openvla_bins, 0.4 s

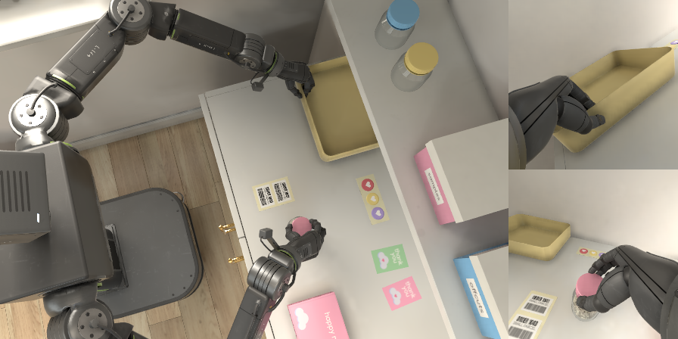R 114 133 1082, -6 -34 94, 99 -15 1, 40, tips 13 12 104, 17 64 105, 3 65 105, -11 60 102, -23 61 92. L 135 -205 1239, 30 50 81, -95 13 27, 0, tips 15 -30 104, 15 -41 105, 3 -41 103, -10 -39 103, -23 -41 92. Camera 1203, 0 -22 -97

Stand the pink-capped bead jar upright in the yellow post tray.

128 127 127 128 128 128 78 128 129 128 128 128 128 128 128 128 128 128 128 128 128 128 128 128 128 128 128 128 1 128 128 128 128 127 128 128 128 128 128 128 128 128 128 128
